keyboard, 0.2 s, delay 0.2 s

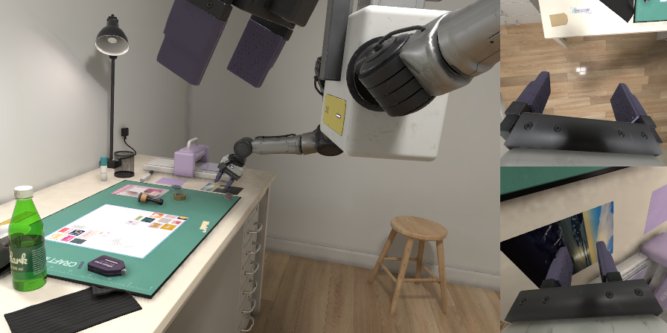R -77 460 1533, -45 88 12, -85 -47 23, 39. L -26 1 353, -38 91 17, 46 3 89, 94. Base. Camera 1235, 2 24 97, 100 -7 0

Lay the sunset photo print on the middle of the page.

R> d12 r1 s3 i1 j2
